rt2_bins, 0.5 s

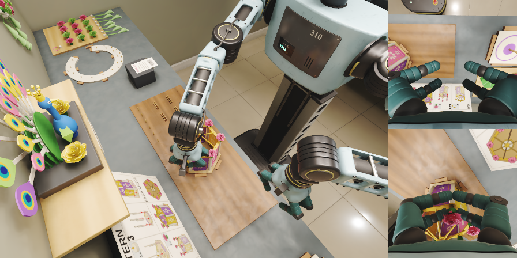R 560 52 135, -4 -2 -100, 76 -65 -2, 0, tips 19 -6 108, 19 7 108, -19 13 109, -19 -14 109. L 425 295 209, 1 0 -100, 0 100 0, 36, tips 19 26 110, 19 -26 111, -19 -26 110, -19 26 110. Base. Camera 709 322 789, -30 -47 -83, -85 53 0

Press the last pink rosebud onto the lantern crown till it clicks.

0 128 128 125 128 128 128 255 128 128 128 128 128 128 128 128 128 128 128 128 128 128 128 128 128 128 173 128 128 128 128 128 128 128 128 128 128 128 128 128 128 128
